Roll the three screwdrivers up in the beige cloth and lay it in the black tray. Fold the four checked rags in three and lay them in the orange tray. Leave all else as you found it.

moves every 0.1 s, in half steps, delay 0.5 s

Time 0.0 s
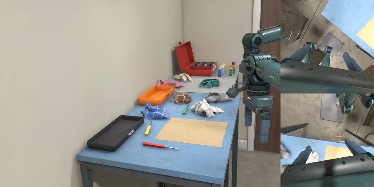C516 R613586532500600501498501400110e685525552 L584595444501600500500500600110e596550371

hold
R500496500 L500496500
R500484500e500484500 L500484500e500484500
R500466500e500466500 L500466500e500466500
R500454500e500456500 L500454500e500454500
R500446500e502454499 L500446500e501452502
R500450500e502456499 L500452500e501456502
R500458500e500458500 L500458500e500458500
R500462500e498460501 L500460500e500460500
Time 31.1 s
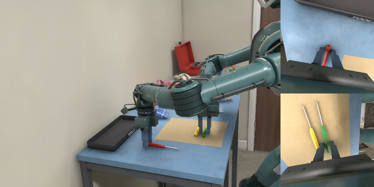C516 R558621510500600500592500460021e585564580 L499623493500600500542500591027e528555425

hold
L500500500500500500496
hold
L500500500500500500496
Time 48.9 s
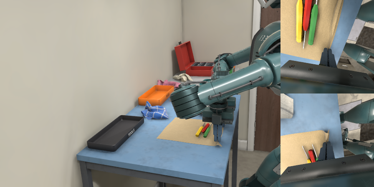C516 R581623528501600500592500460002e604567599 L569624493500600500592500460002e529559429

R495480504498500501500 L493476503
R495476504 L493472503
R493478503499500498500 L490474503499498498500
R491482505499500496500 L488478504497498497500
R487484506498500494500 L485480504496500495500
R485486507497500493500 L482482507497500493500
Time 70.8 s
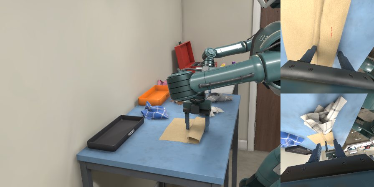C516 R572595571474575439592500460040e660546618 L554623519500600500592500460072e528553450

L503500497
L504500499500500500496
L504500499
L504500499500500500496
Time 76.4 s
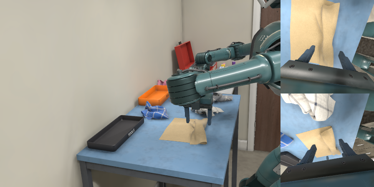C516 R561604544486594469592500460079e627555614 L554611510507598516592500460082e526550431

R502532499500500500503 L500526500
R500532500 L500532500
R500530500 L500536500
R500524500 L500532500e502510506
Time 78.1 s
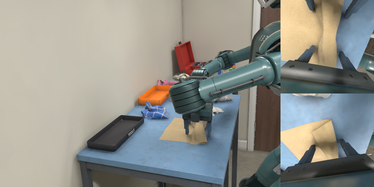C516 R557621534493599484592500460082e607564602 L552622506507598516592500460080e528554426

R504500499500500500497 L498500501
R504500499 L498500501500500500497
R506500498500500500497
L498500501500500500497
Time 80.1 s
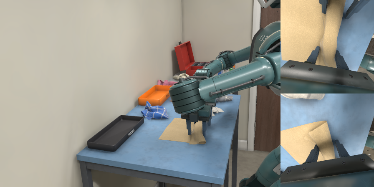C516 R560621533493598484592500461052e608564602 L551622506507598516592500460050e528554426

R500500500500500500497
hold
R500500500500500500497
hold
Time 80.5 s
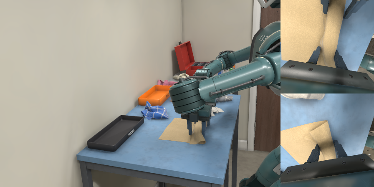C516 R560621533493598484592500461046e608564602 L551622506507598516592500460044e528554426

hold
R500500500500500500497 L500500500500500500497
hold
hold
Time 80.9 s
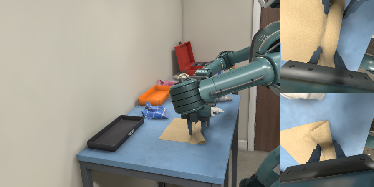C516 R560621533493598484592500461040e608564602 L551622506507598516592500460041e528554426

L500500500500500500497
hold
hold
hold
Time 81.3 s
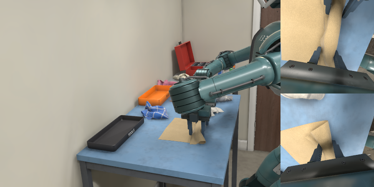C516 R560621533493598484592500461034e608564602 L551622506507598516592500460041e528554426

hold
hold
L500500500500500500503
hold
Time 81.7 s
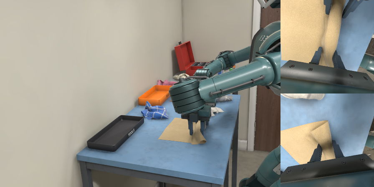C516 R560621533493598484592500461034e608564602 L551622506507598516592500460035e528554426

hold
L500500500500500500497
hold
hold
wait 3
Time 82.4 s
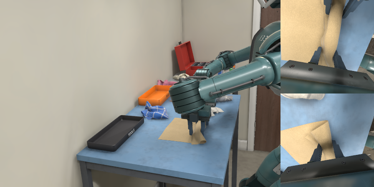C516 R560621533493598484592500461034e608564602 L551622506507598516592500460038e528554426

hold
L500500500500500500503
hold
L500500500500500500497
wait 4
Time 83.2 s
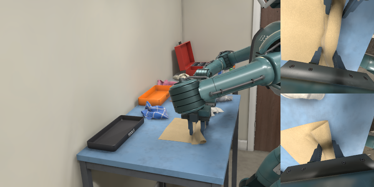C516 R560621533493598484592500461034e608564602 L551622506507598516592500460038e528554426

hold
L500500500500500500503
hold
hold
L500500500500500500497
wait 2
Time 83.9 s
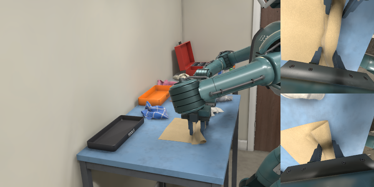C516 R560621533493598484592500461034e608564602 L551622506507598516592500460035e528554426

hold
hold
hold
L500500500500500500503
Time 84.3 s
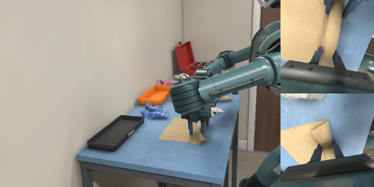C516 R560621533493598484592500461034e608564602 L551622506507598516592500460035e528554426

hold
hold
L500500500500500500497
hold
L500500500500500500509
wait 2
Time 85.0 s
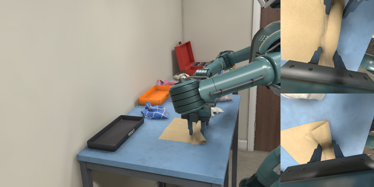C516 R560621533493598484592500461034e608564602 L551622506507598516592500460038e528554426

hold
hold
hold
hold
hold
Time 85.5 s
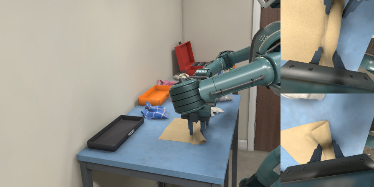C516 R560621533493598484592500461034e608564602 L551622506507598516592500460035e528554426

hold
R500500500500500500497 L500500500500500500497
hold
R500500500500500500497 L500500500500500500497
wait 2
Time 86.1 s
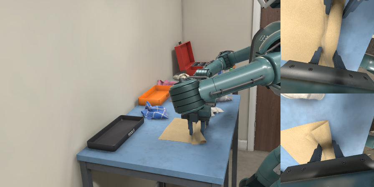C516 R560621533493598484592500461034e608564602 L551622506507598516592500460037e528554426

hold
hold
hold
R502500499500500500512 L500500500500498500513
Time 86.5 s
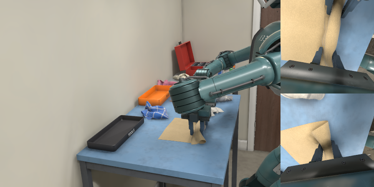C516 R560621533493598484592500461028e608564602 L551622506507598516592500460031e528554426

hold
hold
hold
hold
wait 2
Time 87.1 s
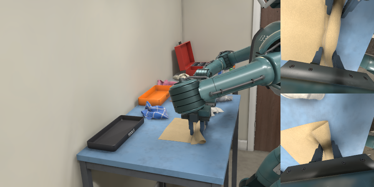C516 R560621533493598484592500460030e608564602 L551622506507598516592500460031e528554426

R498478501e494484502 L500478500
R498458501e491474505 L498458501
R497450503 L498450501
R495456504502500499497 L496456501497500500496
R485472510505500496500 L483472504494500502500
R468490518507500497495 L468490508491500502494
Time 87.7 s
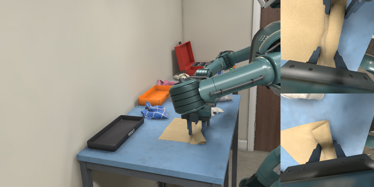C516 R561621533493598484592500461040e608564602 L551622506507598516592500461044e528554426

R444502535512500496500 L440500515490500503500
R423504547512500496496 L414502524488500504495
R412504553512500496500 L402502525488500504500
R413504555512500496497 L404504524488500504496e497486544
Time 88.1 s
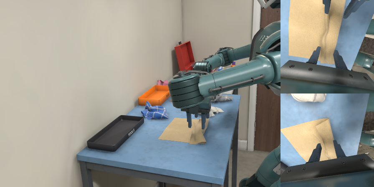C516 R560612533493599485592500461037e606559603 L551613506507599516592500461040e527550426

R431506546512500496500 L423504519489500506500
R454510532510500497500 L446508510491500505500
R472520520 L467520504495500504500
R482532512 L477532500
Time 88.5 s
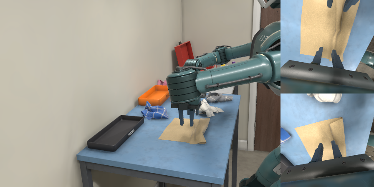C516 R549611540497600491592500460028e601556601 L538612510504600508592499461029e526547431

R489536506501500502500 L486536501
R492530506 L490530500
R495518504 L494518499
hold
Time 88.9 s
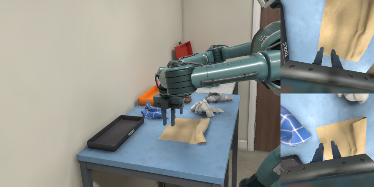C516 R535612549501600499592499460025e594554595 L522613514501600500592499461025e526546439

hold
hold
R502504499 L500504500
R503508497 L502506499500502500500
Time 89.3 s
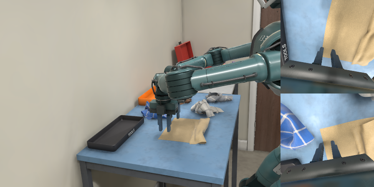C516 R532619551500600500592500460025e593557593 L518620514500600499592499461025e526549441

R504510499 L503510500
R504510499 L503510500
R503510497498500501500 L502510499
R503508497 L502508499
hold
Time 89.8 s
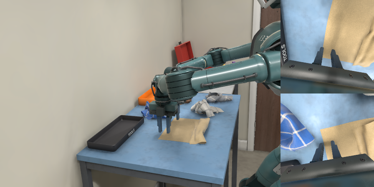C516 R531620552500600500592500460025e593558593 L518621514500600500592500461025e526550441

L500502500
hold
hold
hold
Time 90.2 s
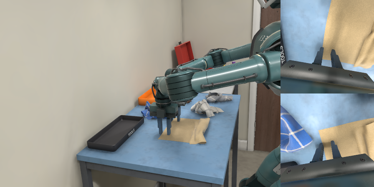C516 R532622551500600500592500460025e594559593 L518623514500600500592500460025e527551441

R500502500 L500502500
R500506500 L500506500
R500508500 L500508500
R500508500 L500506500
L500508500
hold
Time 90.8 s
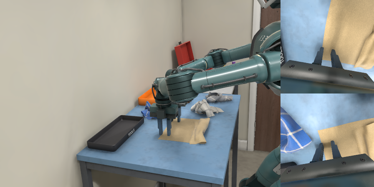C516 R533622551500600500592500460025e594559593 L518623514500600500592500460025e527551441

hold
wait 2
R500508500499500498495 L500506500500500500494
R502508499
R504508499500500500494 L502506499500500500490
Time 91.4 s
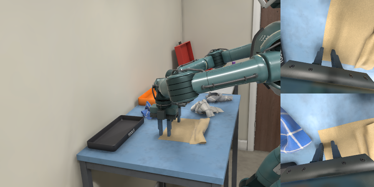C516 R532623551499600500592501460025e594559593 L518624514500600500592500460025e527551441

R506506498 L503506497500500500495
R506508498500500497496 L503506497500500500497
R506508498 L505508496
R506508498499500498497 L505508496500500500493
R507508499 L505506496
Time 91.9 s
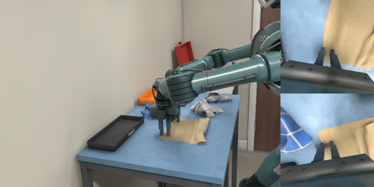C516 R532623551499600500592500460016e594559593 L518624514500600500592500460015e527551441

R507508499499500498495 L505508496499500498495
R506508498
R506508498 L505508496
hold
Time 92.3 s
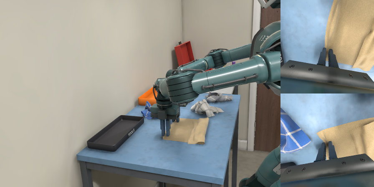C516 R533623550500600500592500460006e594559593 L519624513500600500592500460005e527551441

L503506497
hold
hold
R506490498 L505490496
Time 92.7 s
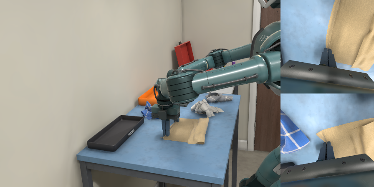C516 R534623550500600500592500460002e595560594 L520624513500600500592500460001e527552440

R510472497 L507472497
R509456495 L510452497
R511452494502500499500 L512448496
R515452493 L513450494
R518454493 L518456493
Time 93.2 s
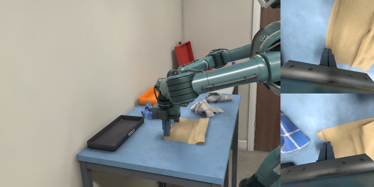C516 R534623550500600500592500460002e595560594 L520624513500600500592500460001e527552440

R522458490 L524458491
R526460487 L528460487
R531464488 L531464485
R533470486 L533470486e499478486
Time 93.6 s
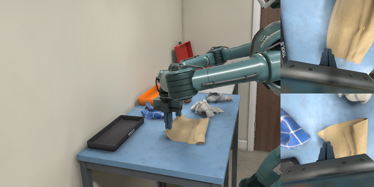C516 R537614549500600500592500460002e595557596 L523615512500600500592500460001e526548438

R536474484 L536474487
R539476484 L539478484
R541480484 L542482482
R543484483 L542484482
